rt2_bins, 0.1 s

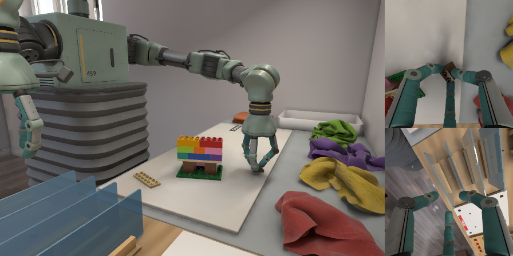R 322 -400 190, 0 0 -100, 58 -82 0, 47, tips 0 -32 147, 28 16 147, -27 16 146. L 615 78 43, 1 0 -100, 89 46 1, 23, tips 0 14 143, 22 -9 146, -20 -7 145. Base. Camera 758 -608 317, -45 86 -24, 89 46 0

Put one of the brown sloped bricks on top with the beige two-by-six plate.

0 128 128 128 128 128 128 170 128 128 128 128 128 128 128 128 128 127 112 135 128 127 121 239 128 128 128 127 127 128 128 128 128 128 128 128
